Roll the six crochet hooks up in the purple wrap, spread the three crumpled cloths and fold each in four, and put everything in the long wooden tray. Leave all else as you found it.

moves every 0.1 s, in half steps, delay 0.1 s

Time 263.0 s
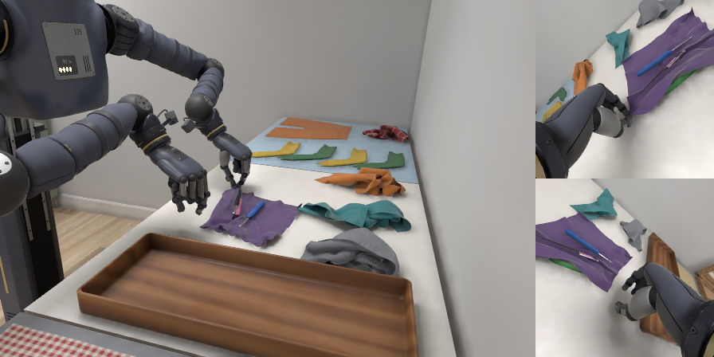C520 R462586438503600498594496465014t515526624i515567625m506544575r490540566l479539559e408550373 L482594496503600499404503528000t516459622i517446623m507455563r490459557l478459552e454531584

Lt501489496m500499499l500499499
Lr499499499
Lr500498499
L498494501
L495484502
L491478504
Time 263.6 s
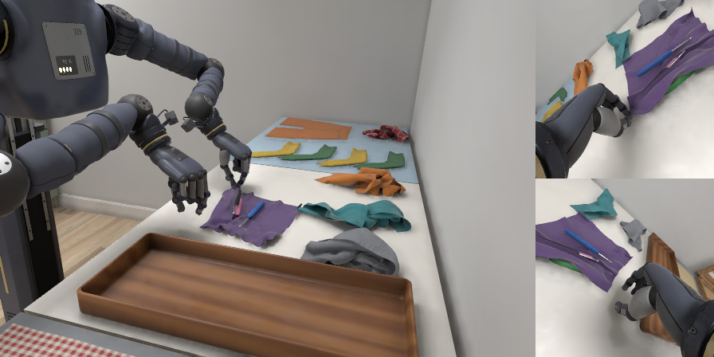C520 R462586438503600498594497465014t515526624i515567625m506544575r490540566l479539559e408550373 L482592497503600499404503528000t516459622i517446623m507455563r490457556l478458551e454530584

L489478505
L489482505
L487486506
L487492506
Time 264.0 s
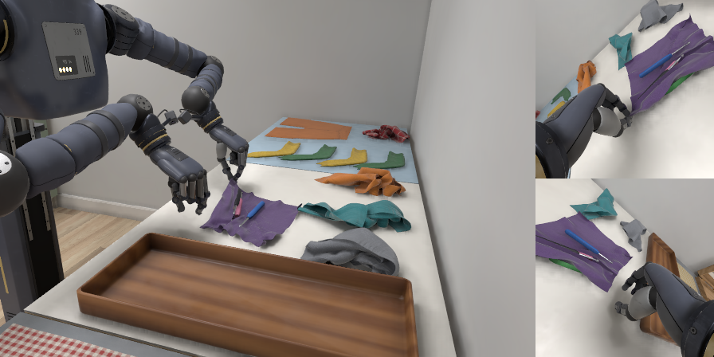C520 R462586438503600498594496465014t515526624i515567625m506544575r490540566l479539559e408550373 L479589498503600499404503528000t516459622i517446623m507455563r490457556l478458551e453529586

L486498508
L484500509
L482500508
L480502509
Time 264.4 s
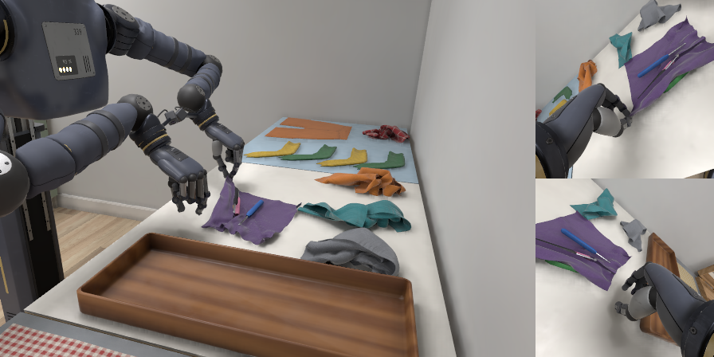C520 R462586438503600498594496465014t515526624i515567625m506544575r490540566l479539559e408550373 L475588500503600499404503528000t516459622i517446623m507455563r490457556l478458551e452529587

L480502509
L478502510
L476502510e493494510
L482502508
